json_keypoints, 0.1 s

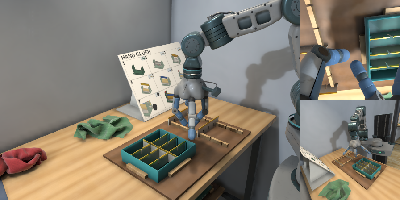R 460 -64 96, 0 1 -100, 89 46 1, 9, tips 0 -14 158, 124 0 138, 0 14 157, -124 0 138. Camera 156 649 497, 50 -77 -38, -84 -54 -2
{"arm": {"points": [459.8, -65.9, 216.4, 447.3, -70.8, 96.3, 472.8, -57.6, 96.6], "thumb": [0.0, -13.8, 157.7], "index": [124.2, 0.0, 138.0], "middle": [0.0, 14.0, 157.2], "ring": [-123.8, 0.0, 138.4]}}

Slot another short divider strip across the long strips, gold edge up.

{"arm": {"points": [449.3, -116.6, 216.4, 435.4, -117.4, 96.3, 463.9, -114.5, 96.4], "index": [124.2, 0.0, 138.4], "middle": [0.0, 13.8, 157.3], "ring": [-124.2, 0.0, 138.4]}}
